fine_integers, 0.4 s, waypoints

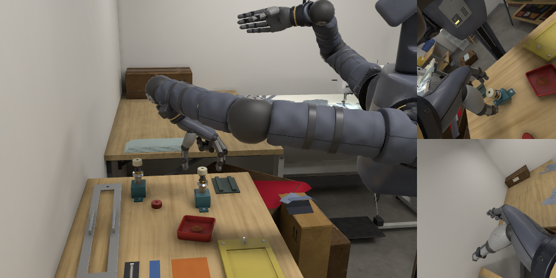R 463 -292 462, 91 37 -17, 37 -93 -4, 96, tips 15 -12 123, 21 106 124, 4 106 125, -13 107 122, -28 104 102. L 534 52 115, 0 0 -100, 98 21 0, 71, tips 15 -4 125, 24 -89 125, 6 -89 125, -10 -40 66, -21 -39 59. Base. Camera 345 1055 545, 16 -93 -33, -98 -17 1
46271,-29188,46152,-21842,-3733,-18201,9600,1494,-1203,12307,2111,10565,12424,394,10633,12532,-1255,10668,12163,-2816,10436,10223,53361,5216,11488,-19773,-24412,39,7061,1549,-373,12480,2376,-8944,12519,607,-8924,12549,-968,-4012,6580,-2105,-3925,5940,0,0,0

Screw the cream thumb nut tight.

46242,-29177,46165,-21840,-3736,-18205,9600,1492,-1200,12307,2112,10562,12425,393,10631,12533,-1256,10666,12164,-2816,10434,10224,52240,6212,17459,-19133,-25790,-62,7010,1550,-402,12484,2372,-8959,12517,585,-8903,12483,-973,-4047,6582,-2157,-3927,5876,-8,-2,1
